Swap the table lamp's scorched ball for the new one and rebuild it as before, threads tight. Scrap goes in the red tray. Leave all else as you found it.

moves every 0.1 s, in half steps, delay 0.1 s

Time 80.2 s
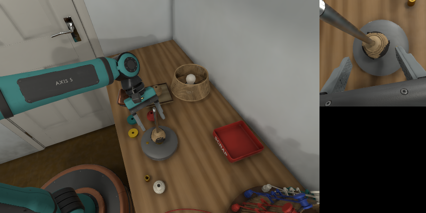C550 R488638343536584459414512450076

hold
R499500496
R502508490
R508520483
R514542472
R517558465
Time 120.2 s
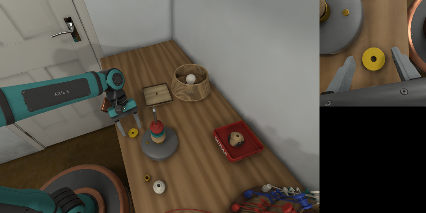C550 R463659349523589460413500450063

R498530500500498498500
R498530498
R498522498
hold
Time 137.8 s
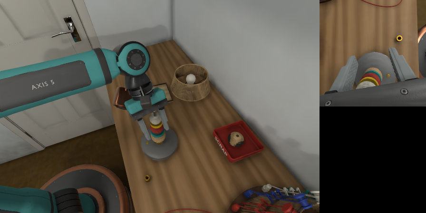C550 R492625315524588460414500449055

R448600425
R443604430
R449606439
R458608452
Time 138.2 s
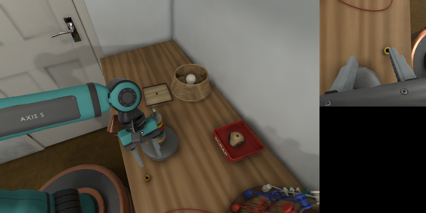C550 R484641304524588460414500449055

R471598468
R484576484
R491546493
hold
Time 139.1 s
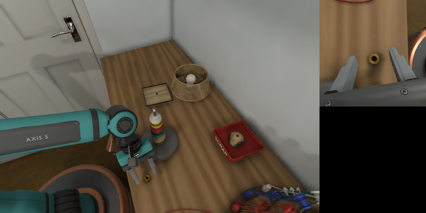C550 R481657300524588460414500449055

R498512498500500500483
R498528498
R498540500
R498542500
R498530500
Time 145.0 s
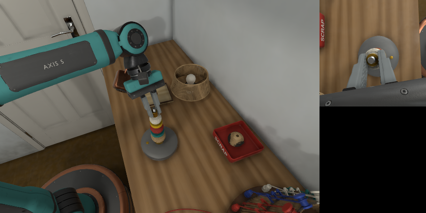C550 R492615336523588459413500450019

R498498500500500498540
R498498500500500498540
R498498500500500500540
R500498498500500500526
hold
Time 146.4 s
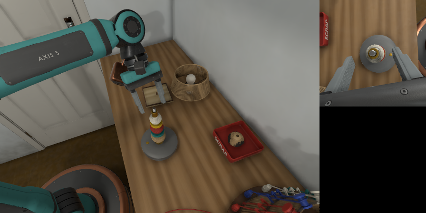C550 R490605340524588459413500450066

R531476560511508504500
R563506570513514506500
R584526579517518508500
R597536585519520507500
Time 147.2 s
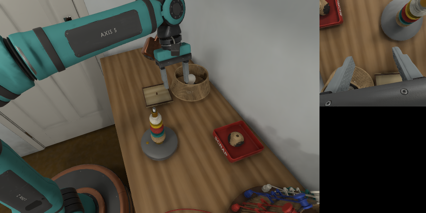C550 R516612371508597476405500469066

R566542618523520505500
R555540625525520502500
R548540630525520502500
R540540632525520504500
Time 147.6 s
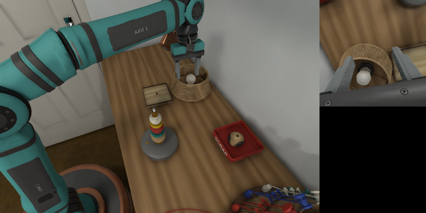C550 R526619393503599488402501481066

R535544624523518505500
R528550609521516503500
R520554582516512502500
R509552547
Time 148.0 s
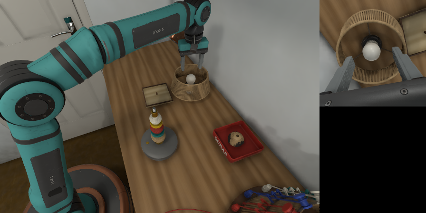C550 R531627410500600498401500490066

R503538518
R499520504
hold
R498498498
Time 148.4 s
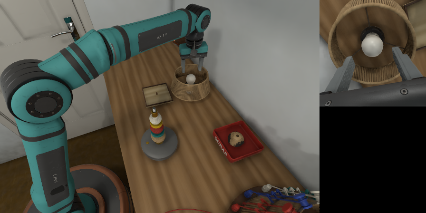C550 R531633412500600500400500491066

hold
hold
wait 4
R499510496500502500496
R499530496
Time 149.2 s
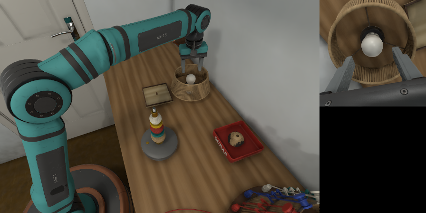C550 R531633412500600500400500491062

R499560496
R498580498
R498578498
R498562498
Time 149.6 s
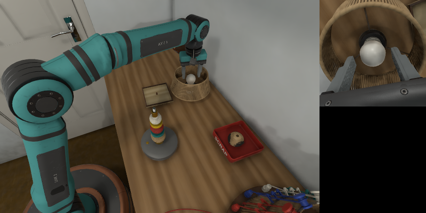C550 R531645412500600500400500491062

R497534496
hold
hold
hold
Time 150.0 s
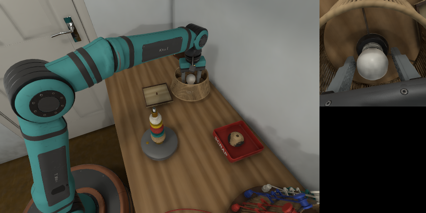C550 R531650412500600500400500491062

R498498498500500500478
hold
hold
hold
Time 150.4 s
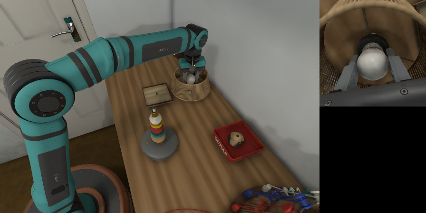C550 R531650412500600500400500491045

R498494498
R498484498
R498464498
R497430494
R494400489
R486380476
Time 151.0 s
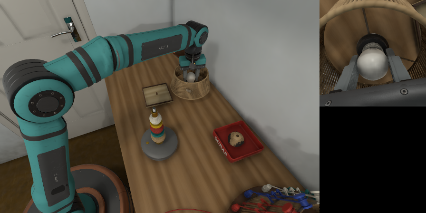C550 R531641411500600500400500491045

R478374461500498500500
R467380442500496500500
R461390427500494500500
R453400416500494500500
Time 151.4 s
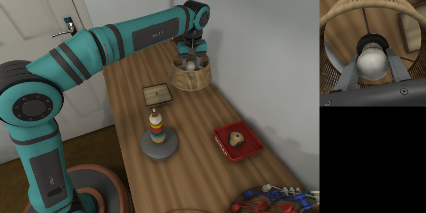C550 R526621403500600500401500489045

R450408408500494500500
R447414403500496500500
R445416401500496500500
R442420397500494500500
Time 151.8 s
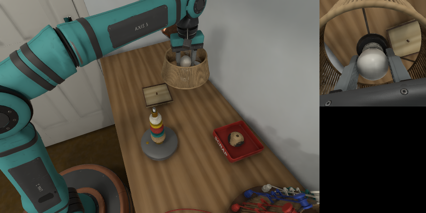C550 R518606387500600500401500486045

R442424395500494500500
R440432394500494500500
R440436392500494500500
R437444388
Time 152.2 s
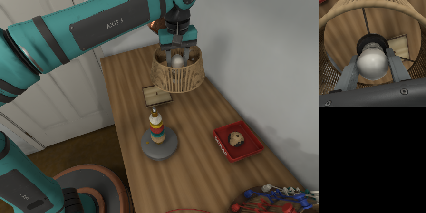C550 R510596372500600501401500483045

R437450386498494500500
R436454384498494500500
R439458388500494500500
R445466401500494500500
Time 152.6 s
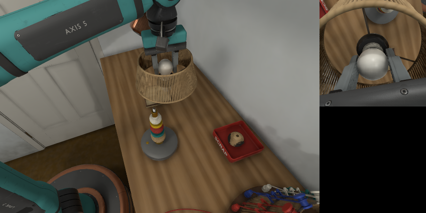C550 R498587350500600500402500479045

R456478420
R467496442
R478512461
R486522476
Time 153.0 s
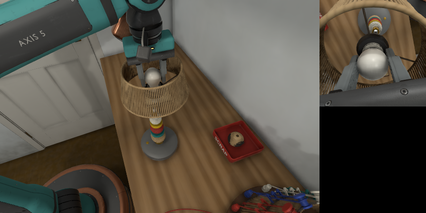C550 R492585339500600500403500477045

R492526487
R495518497
R498508498
hold
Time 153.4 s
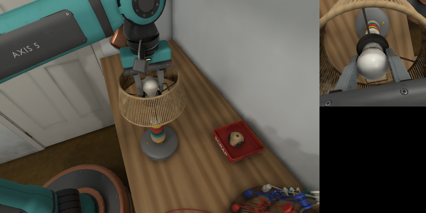C550 R491590337500600500403500477045

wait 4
R498498500
hold
hold
R498498500
R498502500
R498506500500498498500
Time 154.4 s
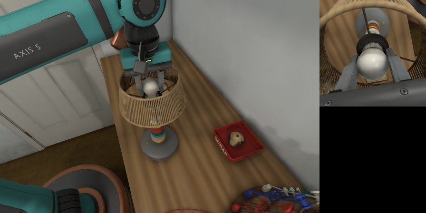C550 R491590337500600500403500477045

R498510498
R498512498
R498512498500500500500
R500512500
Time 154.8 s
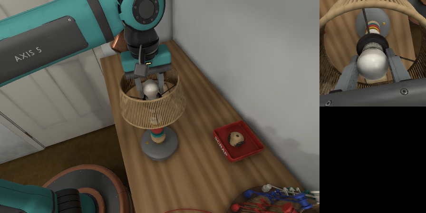C550 R491593337500600500403500477045

hold
hold
R498496500
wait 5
R496498503500542500500
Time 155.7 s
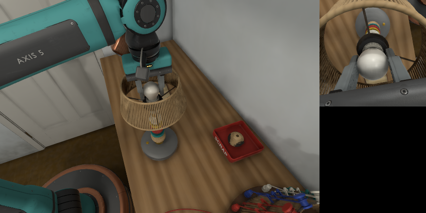C550 R491593337500600500403500478045

R497498505500586500500
R497498505500620500500
R496498503500628500500
R498498502500630500500
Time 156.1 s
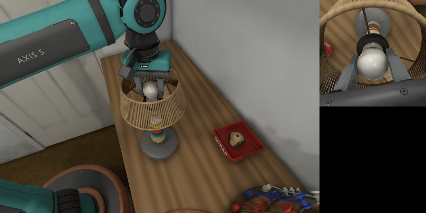C550 R491593337500600499406500534045

R498498502500632500500
R498498502500632500500
R498498502500632500500
R498498502500632500500
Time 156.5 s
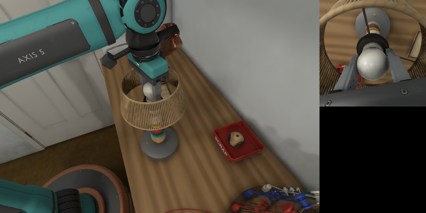C550 R491593337500600500465500594045

R498498502500632500500
R498498502500632500500
R498498500500632500500
R498498500500632500500
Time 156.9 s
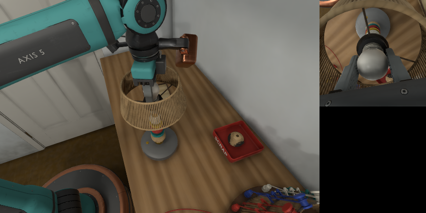C550 R491593337500600500532500595045

R498498500500632500500
R498498500498632500500
R498498500498632500500
R498498500498630500500
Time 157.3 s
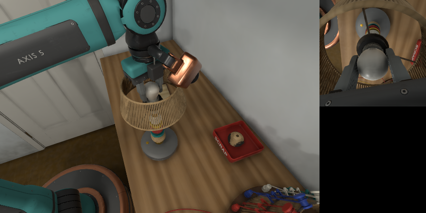C550 R491593338500600500589500545045

R498498500500630502500
R498498500500630502500
R496498501500630502500
R496498501500630502500
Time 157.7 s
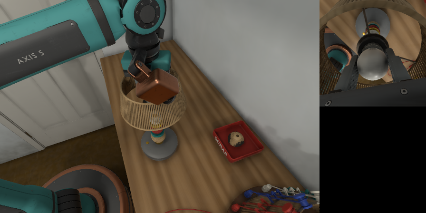C550 R491593337501600500592500460045

R496498501500624502500
R496498501500588502500
R496498501500546502500
hold
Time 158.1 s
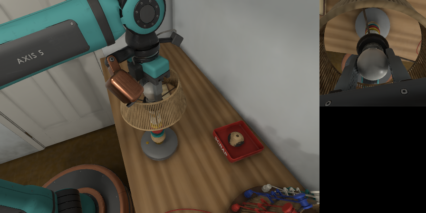C550 R491593337501600500563499422045

hold
hold
hold
R498496500500500500500
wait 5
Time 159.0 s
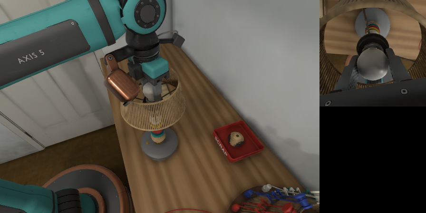C550 R491593337500600500562499422045

hold
hold
R498498500500500500512
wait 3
R498498498500490500500
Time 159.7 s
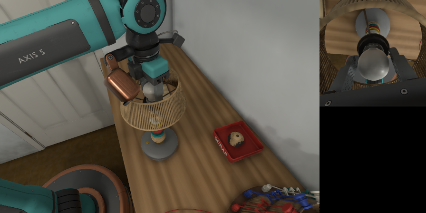C550 R491593338500600500562499422057

R496498499502452502500
R496498499502412502500
R496498501502380500500
R498498500500368500500
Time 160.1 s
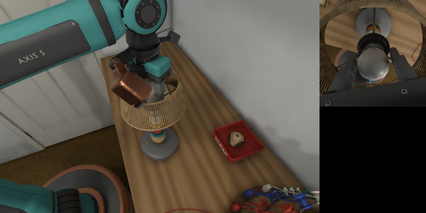C550 R491593338499600500588501453057

R498496500500362498500
R498498498500360498500
R498498498502358500500
R498498498500358500500
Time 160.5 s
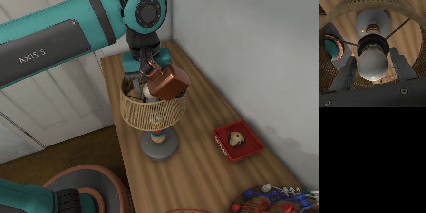C550 R491593338499600500590501543057

R498498498500358500500
R498498498502358498500
R498498498502360500500
R498496498502360500500
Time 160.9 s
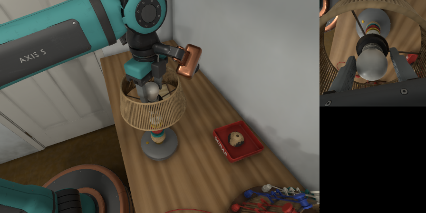C550 R491593338499600500529501596057

R498498500500360500500
R498498500502358500500
R498498498502358500500
R498498498502358500500
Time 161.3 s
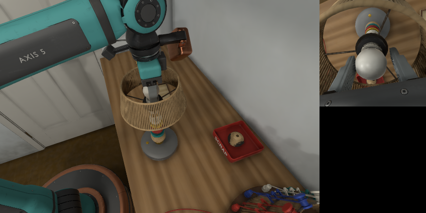C550 R491593338500600500448500585057

R498498498502360500500
R498498498500360500500
R498498498500360500500
R498498498500358500500
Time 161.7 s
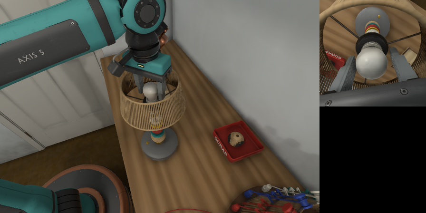C550 R491593338500600500404500529057

R498498498500358500500
R498498498500358500500
R498498500500360500500
R498498500500360500500
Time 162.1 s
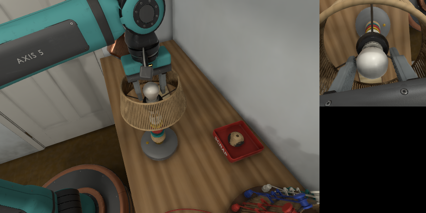C550 R491593338501600500421501439057

R498498500500360500500
R498498498500358500500
R498496498500358500500
R498496498500364500500
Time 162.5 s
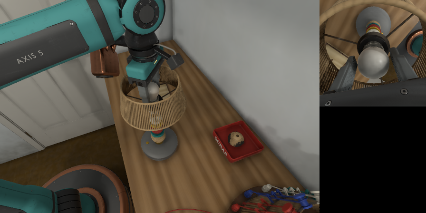C550 R491593338500600501492501400057

R498498500500400500500
hold
hold
R498498498
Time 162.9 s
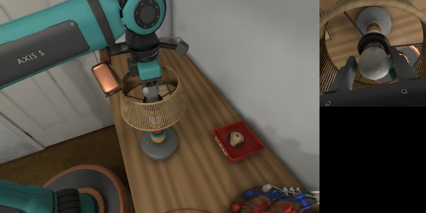C550 R491593338500600501525501403057

hold
R498498498500500500500
hold
hold
R498496498500500500483
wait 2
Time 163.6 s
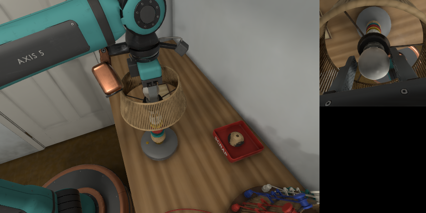C550 R491593337500600501526501403046

R498498500
R498498500500522500500
R498500500498564500500
R498500500498606500500
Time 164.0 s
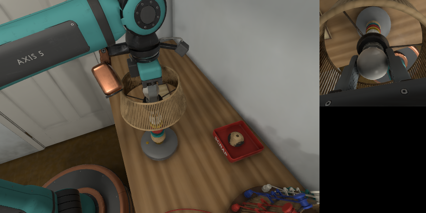C550 R491593337500600501519501402046

R498500500498630500500
R498500500498640500500
R498500500498640500500
R498500500500640500500
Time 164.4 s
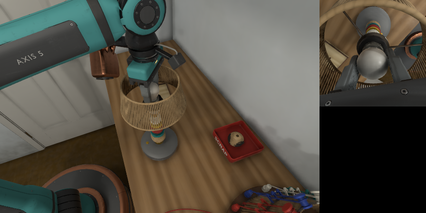C550 R491593337501600500447501415046

R498500500500640502500
R498500500500642502500
R498500500500642502500
R498500500500642502500
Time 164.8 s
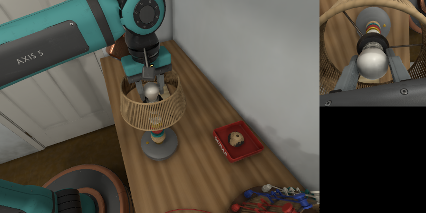C550 R491594337501600500400501493046

R498500500500640502500
R496500501500640502500
R496500501500640502500
R496500501500642500500
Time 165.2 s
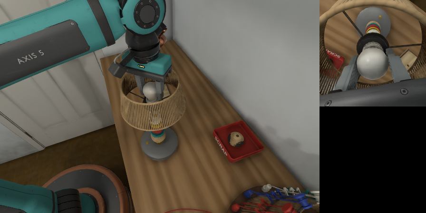C550 R491594337500600499421501562046

R496500501500642500500
R498500500502640500500
R498500500502640500500
R498500500500640500500
